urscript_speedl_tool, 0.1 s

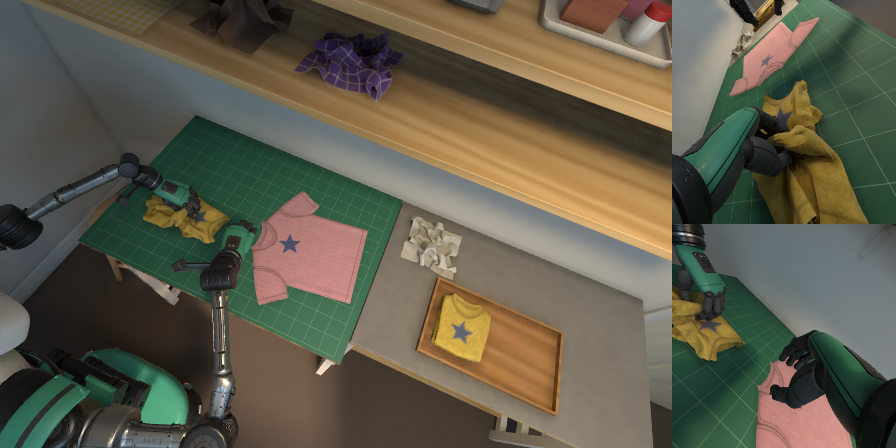R -177 880 411, 3 94 33, 9 -33 94, 40, tips 15 20 124, 21 75 125, 4 74 125, -13 75 122, -27 77 109. L -385 989 557, 3 100 -1, -98 3 17, 11, tips 16 -40 121, 21 -64 124, 4 -68 124, -13 -67 122, -27 -68 110. Base. Camera 1007, 10 87 48, 99 -12 0

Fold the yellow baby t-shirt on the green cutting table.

speedl(in_tool([0.000, 0.000, 0.000, 0.00, 0.00, 0.00]), a=5) # right
rq_move(148) # right
set_thumb([0.000, 0.000, 0.000]) # right
set_index([0.000, 0.000, 0.000]) # right
set_middle([0.000, 0.000, 0.000]) # right
set_ring([0.000, 0.000, 0.000]) # right
set_little([0.000, 0.000, 0.000]) # right
speedl(in_tool([-0.004, 0.013, 0.005, 0.00, 0.00, 0.00]), a=5) # left
rq_move(193) # left
set_thumb([-0.005, 0.044, 0.014]) # left
set_index([0.000, -0.022, 0.004]) # left
set_middle([0.000, 0.000, 0.000]) # left
set_ring([0.000, 0.000, 0.000]) # left
set_little([0.000, 0.000, 0.000]) # left
set_base([0.000, 0.000, 0.00])
